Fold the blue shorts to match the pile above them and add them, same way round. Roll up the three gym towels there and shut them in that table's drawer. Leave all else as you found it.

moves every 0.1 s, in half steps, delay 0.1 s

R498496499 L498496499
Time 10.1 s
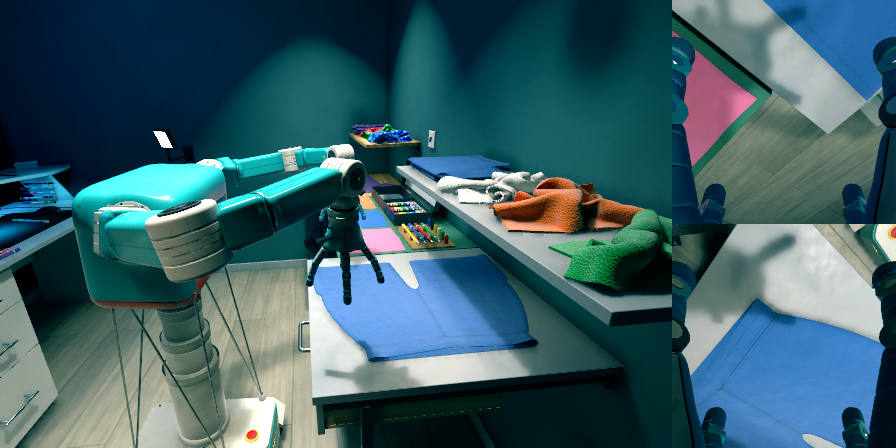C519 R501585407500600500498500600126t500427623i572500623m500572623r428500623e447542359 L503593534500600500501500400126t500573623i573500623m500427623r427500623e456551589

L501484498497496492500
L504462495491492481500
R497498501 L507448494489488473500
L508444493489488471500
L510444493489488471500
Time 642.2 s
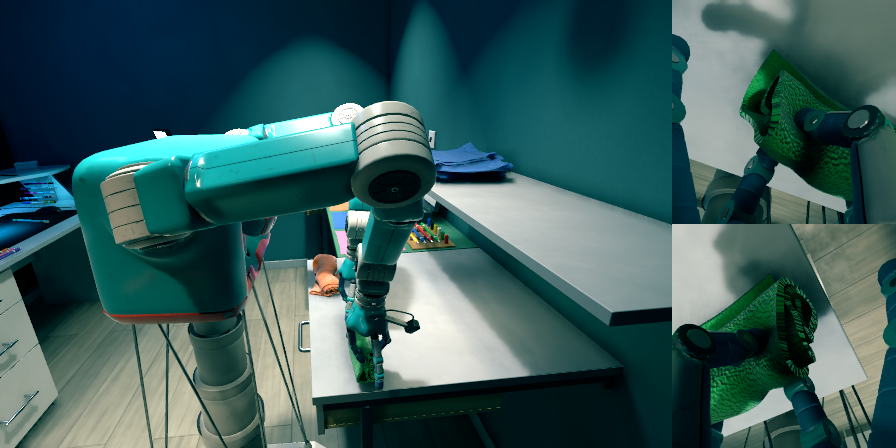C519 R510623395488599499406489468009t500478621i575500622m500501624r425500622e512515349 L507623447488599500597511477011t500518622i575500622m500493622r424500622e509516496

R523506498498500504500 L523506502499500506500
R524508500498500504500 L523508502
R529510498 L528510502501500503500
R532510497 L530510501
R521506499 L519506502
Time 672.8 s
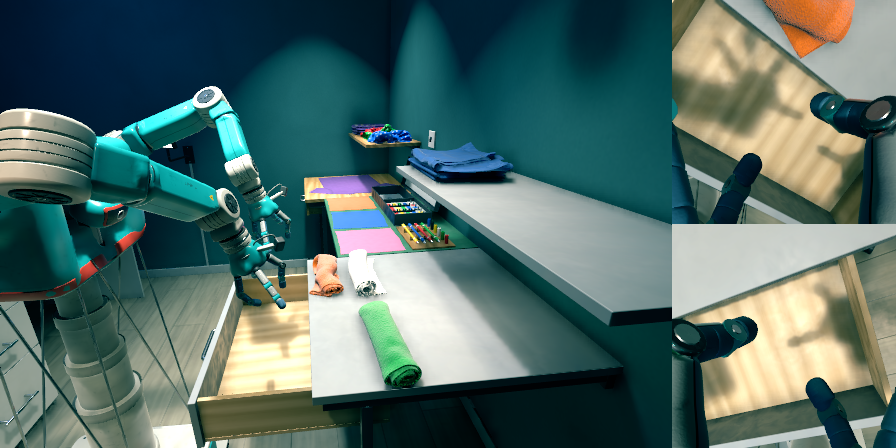C519 R462594415538592509420538453048t500469623i596500608m500531623r404500609e412512353 L456589478534594507594466493048t500531623i593500611m500469623r404500608e407501529

R584466486499500502500e510506525 L552490436502498496500
R552478493 L531492462
R516488499
L497496501
hold
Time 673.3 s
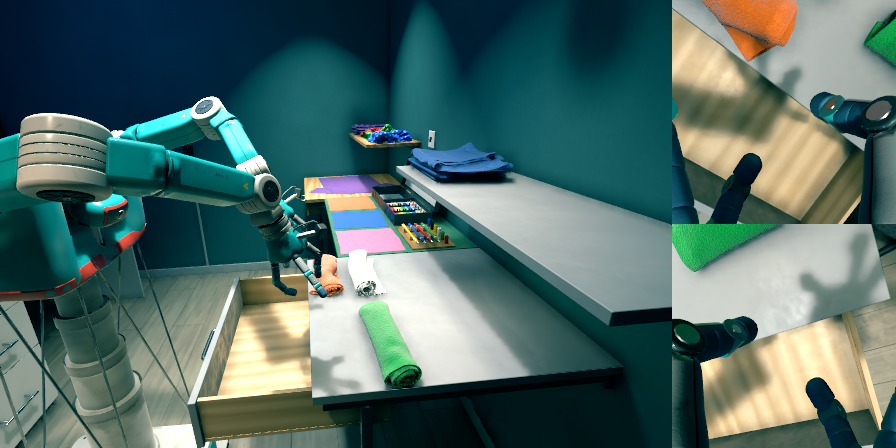C519 R480588412536593509419536453048t500469623i596500608m500531623r404500609e414514358 L467588466536593509593464494048t500531623i593500611m500469623r404500608e409508515

L500496500
R498498499
R498502499e501516494 L500502500
R498514499e502548486 L498514499e503520504
R498530499e502574481 L498530499e505540509
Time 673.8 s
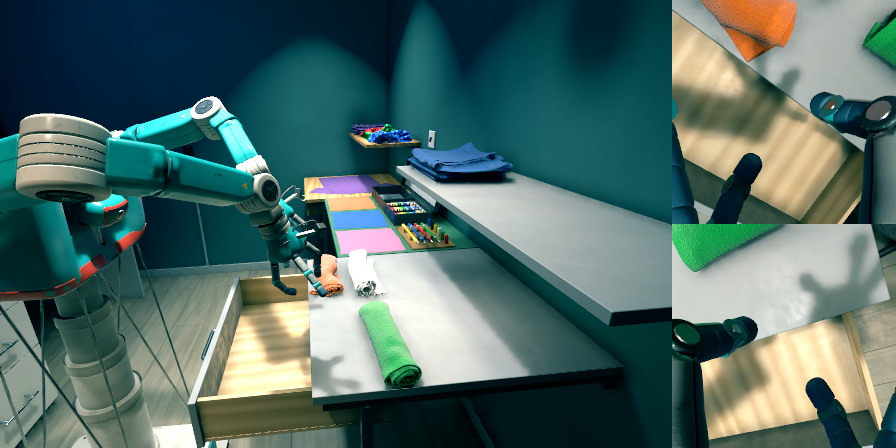C519 R480588412537593509420536453048t500469623i596500608m500531623r404500609e414515358 L467588466536593509593464494048t500531623i593500611m500469623r404500608e409508515

R500542500e504588482 L499542502e507556512
R499550502e502592486 L497550501e510564511
R498540499e502574490 L498542499e507554508
R498538499e502564492 L498536499e506550507
R498540499e503568493 L497540501e507554510
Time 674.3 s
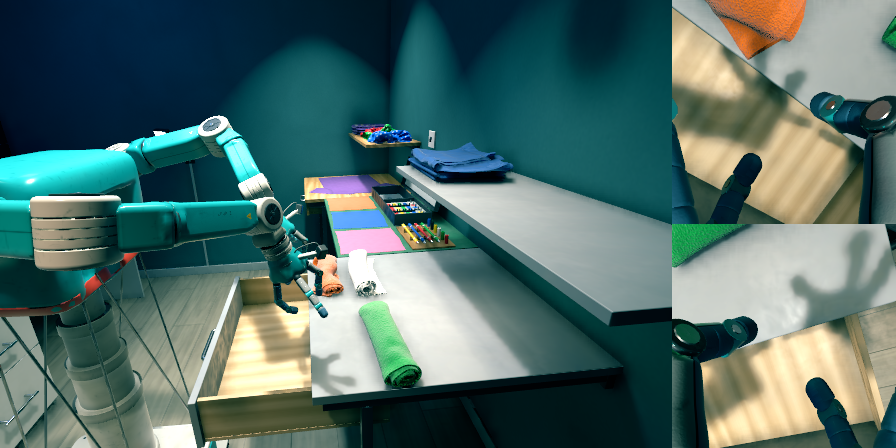C519 R480600412536593509419536453048t500469623i596500608m500531623r404500609e415536353 L467600466536593509593464494048t500531623i593500611m500469623r404500608e411522518

R497542501e503570493 L497542501e508558511
R497540501e503570493 L498540499e508556511
R498532499e503566495 L498534499e508554511
R498520499e503556495 L498522499e507546512
Re502540496 Le506530511
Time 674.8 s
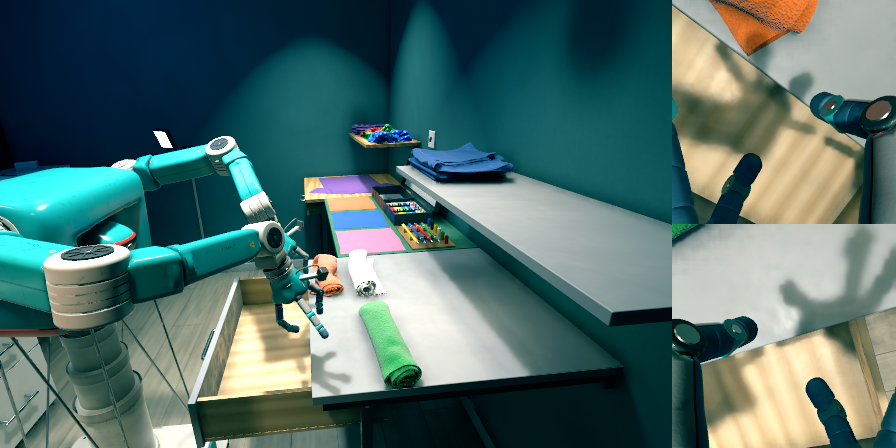C519 R480611412536593508419536453048t500469623i596500608m500531623r404500609e415555351 L467611466536593509593464494048t500531623i593500611m500469623r404500608e413537520

hold
hold
hold
hold
hold
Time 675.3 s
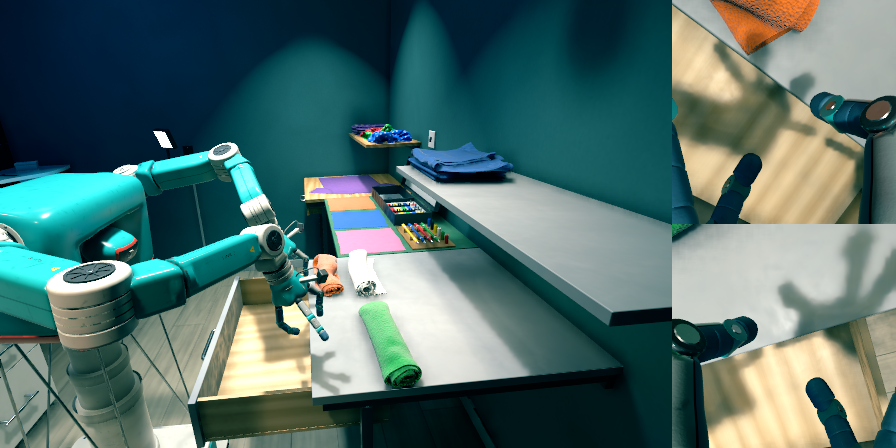C519 R479612412537593509420536453048t500469623i596500608m500531623r404500609e415560351 L467612466537593509593464494048t500531623i593500611m500469623r404500608e414541522

B508500497
B522500491
B536499484
B546499478
B552498477
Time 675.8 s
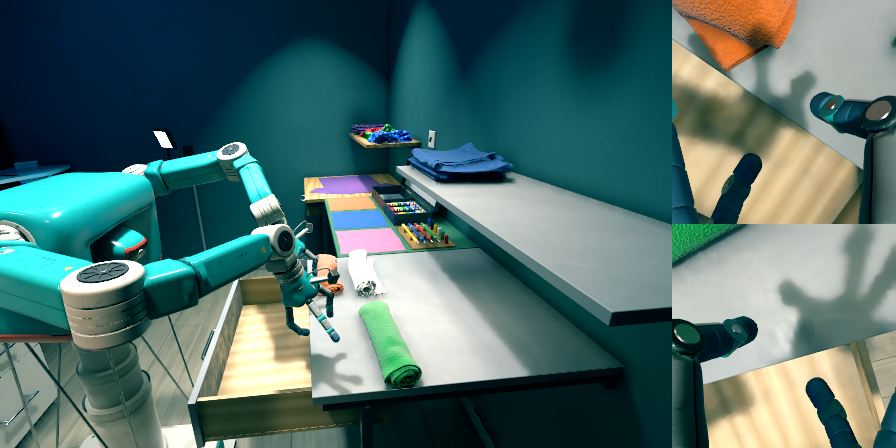C519 R488612410537593508419536454048t500469623i596500608m500531623r404500609e422560349 L476612463537593508593464492048t500531623i593500611m500469623r404500608e424541520

B551497481
B544497488
B533496497
B517496504
hold
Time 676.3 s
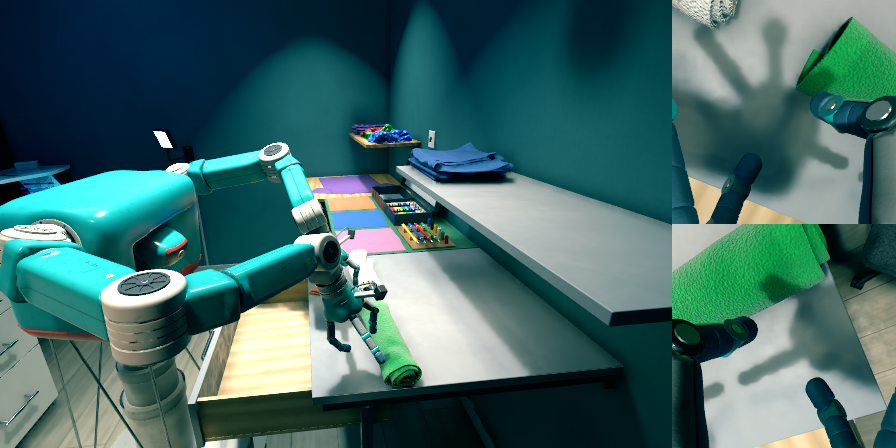C519 R508613396537593504415536462048t500469623i596500608m500531623r404500609e437560343 L501613451537593505592464484048t500531623i593500611m500469623r404500608e455541513

hold
hold
hold
hold
hold
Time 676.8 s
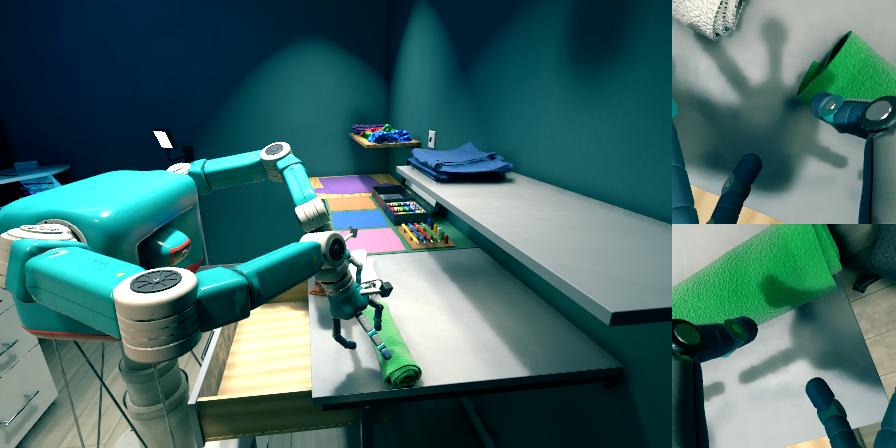C519 R510613399537593505415536461048t500469623i596500608m500531623r404500609e440560344 L502613453537593505592464485048t500531623i593500611m500469623r404500608e455541514

hold
hold
R519518487501500498500 L519518482501500498500 B500500500
R539538474500500496500 L540538466500502496500
R547548467500500496500 L549546457500502496500
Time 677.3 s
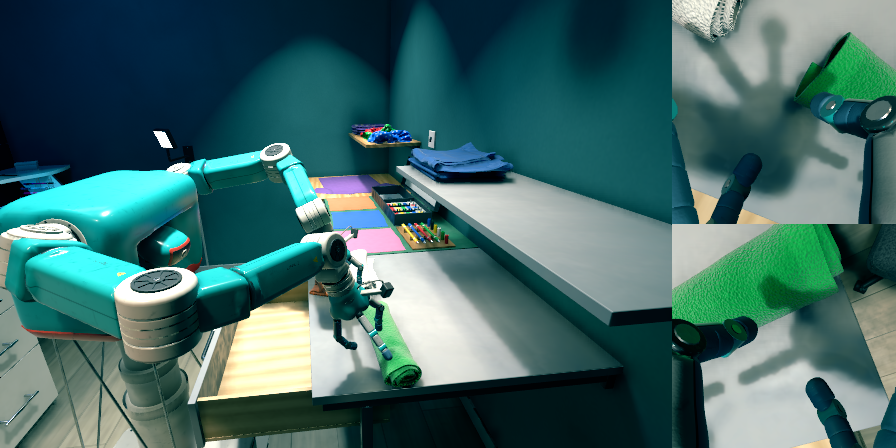C519 R511614398538592505416537461048t500469623i596500608m500531623r404500609e440561344 L504614452538593505592463486048t500531623i593500611m500469623r404500608e455543512

R546542473500500496500 L546542462500502496500
R530534483 L530536479
R513530495499500502500 L515530492500502500500
R506528501500500504500 L509526500501500503500
R506524501500500504500 L506522501500500504500
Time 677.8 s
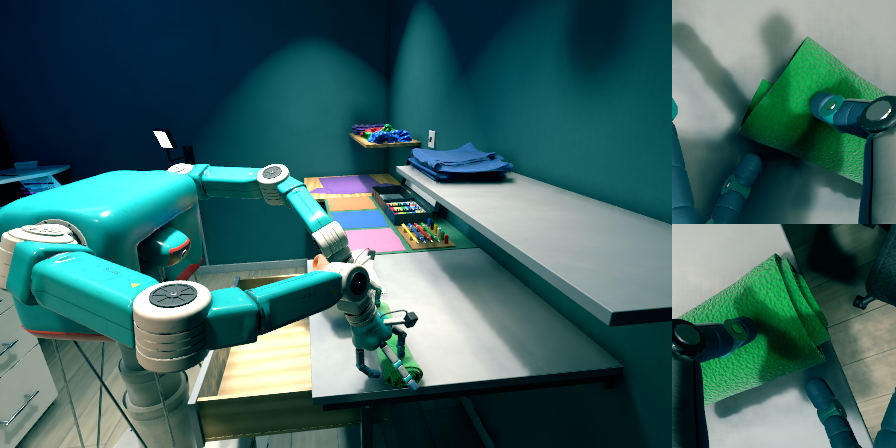C519 R521626392539592505416538461048t500469623i596500608m500531623r404500609e442568348 L514626444539592505591462484048t500531623i593500611m500469623r404500608e454556499

R504514500 L504514500
hold
hold
Rt500500501
Rt500503501m500497501 Lt500496500i503500497m500505500
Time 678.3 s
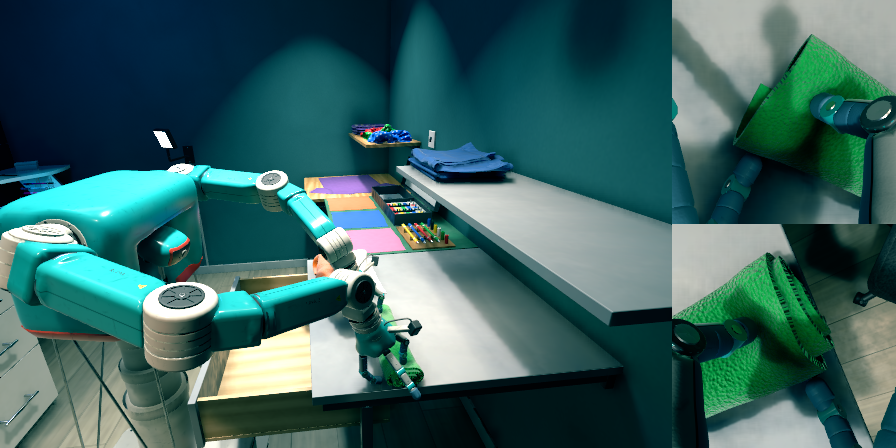C519 R522629392537593505415536461048t500469623i596500608m500531623r404500609e442570351 L515629444537593505592464484048t500531623i593500611m500469623r404500608e453559497

R498498499t500504500m500496500 Lt500495500
Rt500505500m500495500 Lt500495500m500505500
Rt500506500m500495500 Lt500494500m500506500
Rm500495500 L497500501t500494500m500505500
Rt500506499m500495500 Lt500493499m500506500
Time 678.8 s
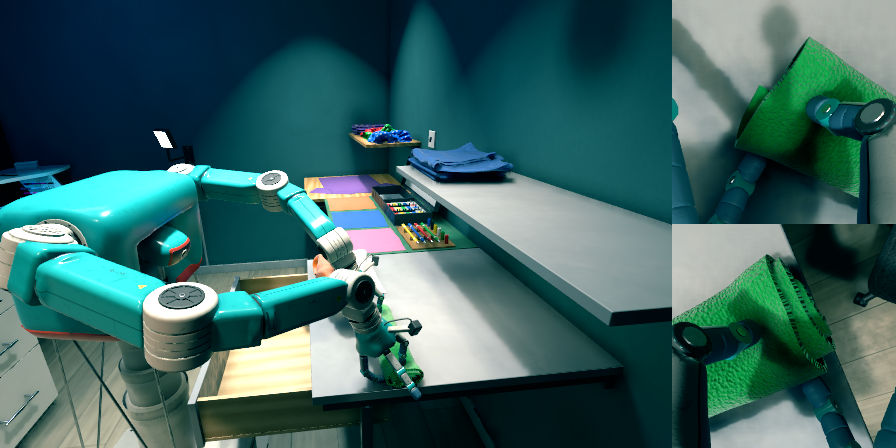C519 R523629392537593505416536461040t500472624i596500608m500526623r404500609e442570350 L515629444538593505592464484039t500527624i593500611m500475623r404500608e453559497

R498502499t500502499m500495500 L497502501t500499499m500506500
Rt500501499m500495500 L497504501m500506500
Rm500495500 Lm500506499
Rm500495500 Lm500506499
R498502499t500501500m500494500 Lm500506500
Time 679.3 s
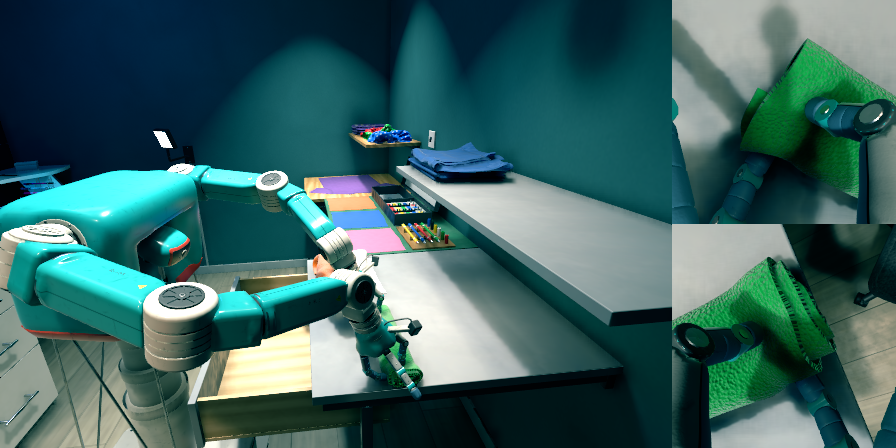C519 R523629392538593505416537461033t500474623i596500608m500519623r404500609e442570351 L515630444538593505592463484031t500527623i593500611m500483623r404500608e453559497

Rm500494500 L499502502m500505500
R498502499m500494500 Lm500506500
Rm500493499 Lm500507500
Rm500493499 Lm500507499
R501504498m500493499 L499504502m500508499
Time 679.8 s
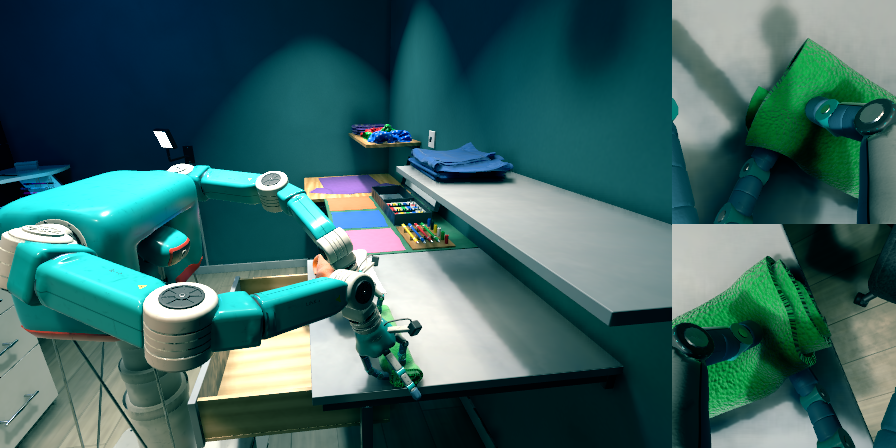C519 R523630392538593505416537461027t500473624i596500608m500513624r404500609e442570351 L515630444538593505592464484025t500527623i593500611m500489624r404500608e453559497

Rm500493499 Lm500509500
R498502499m500493499 L499502502m500509501
Rm500492501 Lm500510499
Rm500491501 Lt500486495i502500498m500521485r501500501
Rm500490499 Lt500474488i499500500m500535469r503500502
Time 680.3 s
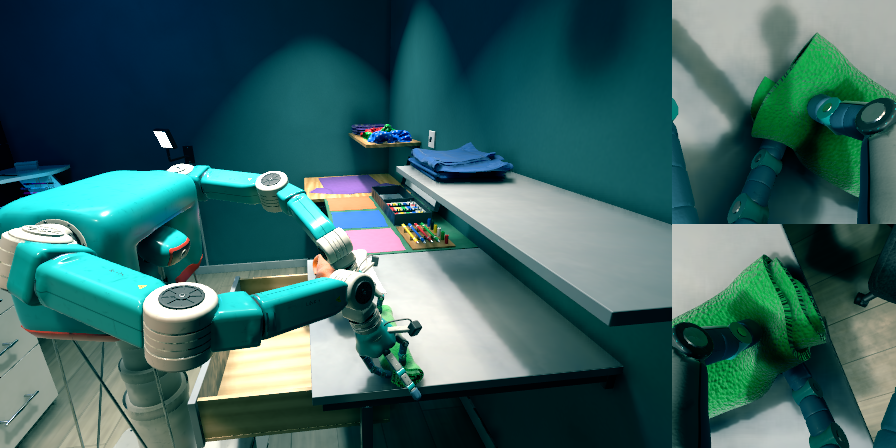C519 R523630392538593505416537461022t500472624i596500608m500508626r404500609e442570351 L515630444538593505592464484021t500529624i593500611m500494628r404500608e453559497

Rt500515494i498500502m500478484r501500501 Lt500468481i497500502m500537457r505500504
Rt500526488i497500503m500464468r503500503 L499504502t500470482i496500503m500532463r505500504
Rt500533481i495500504m500461456r506500505 Li497500502m500531466r505500504
R499504497i495500504m500465461r507500505 Lt500471483i498500501r505500504
Ri495500504m500466463r506500504 Lr506500504
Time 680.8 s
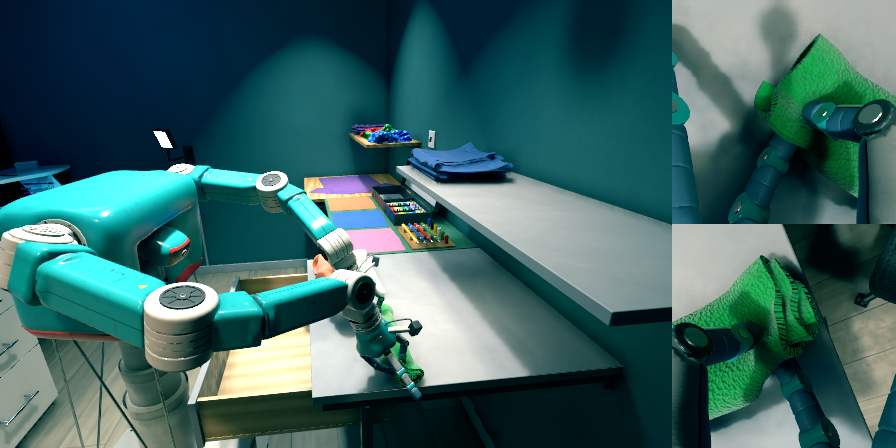C519 R523630392538592506416537461010t500474623i593500611m500498622r407500611e442570351 L516630444538592505592463484006t500525622i586500617m500505621r409500612e453560497

Ri495500504r505500504 L497504501i501500499r506500504
Ri494500504r506500504 Lr506500503
Ri494500504 Lr505500503
Ri494500504 L499504502r504500503
Ri494500503r504500502 Lr503500502
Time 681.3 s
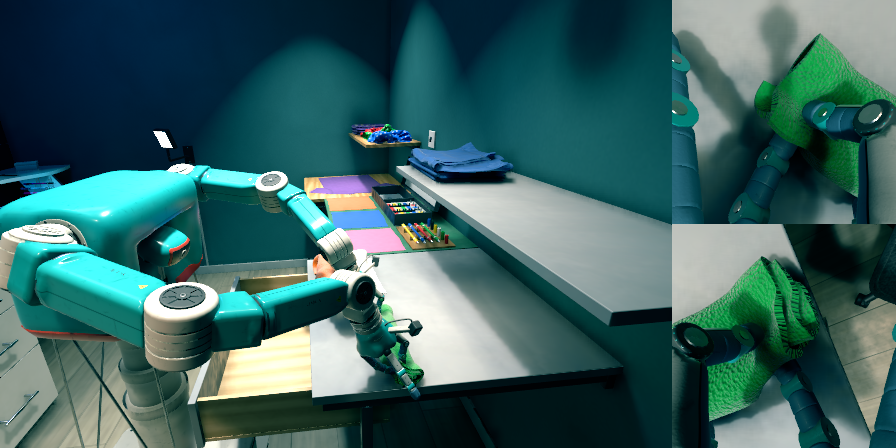C519 R523630392538592506416537461010t500474623i585500617m500498622r416500618e443570351 L516630444538592505592463484006t500525622i581500620m500505621r417500618e453560497

Ri495500503r504500502 Lr504500502
Ri496500502r504500502 Lr506500503
Ri496500502r504500502
Ri498500501
Ri498500501r503500501
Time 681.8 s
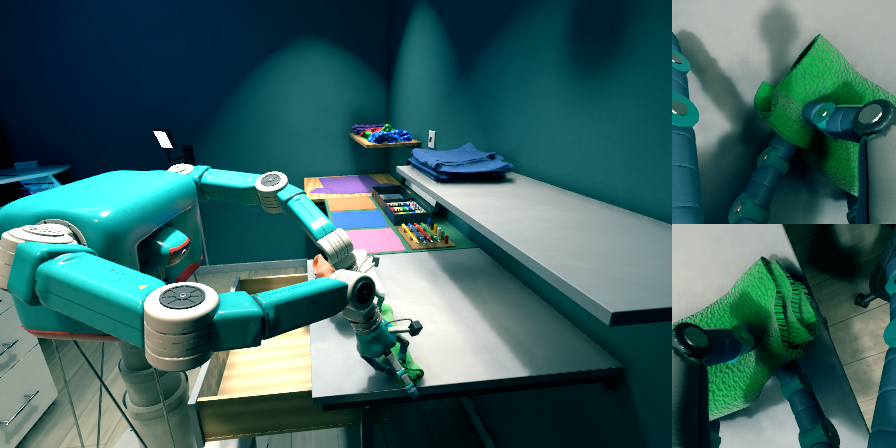C519 R523630392538592506416537461010t500474623i578500621m500498622r421500621e443570351 L516630444538592505592463484006t500524622i581500620m500505621r423500621e453560496

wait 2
Ri499500500
R499500497 L499500502
R501484498i499500500 L501482503501498503500
R501468498496500503500 L504464502501496503500
R498458499 L499456502
R495456502 L494458504
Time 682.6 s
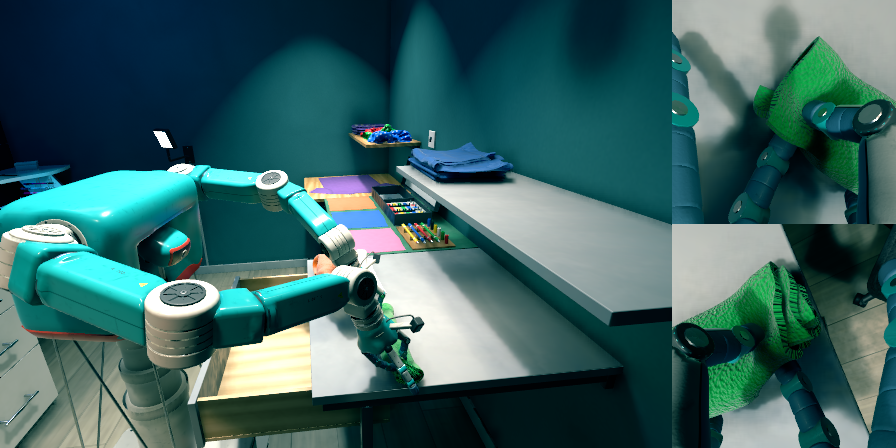C519 R523627392537593505415536460009t500475623i575500622m500497622r424500622e443568351 L516627444537593505592464485006t500524622i581500620m500505621r425500622e453558496

R493456501500502500500 L494458504
R488458503 L491458505
R471462511 L472462509
R456462515501502498500 L456462515498502499500
R449462516 L449462518499502497500
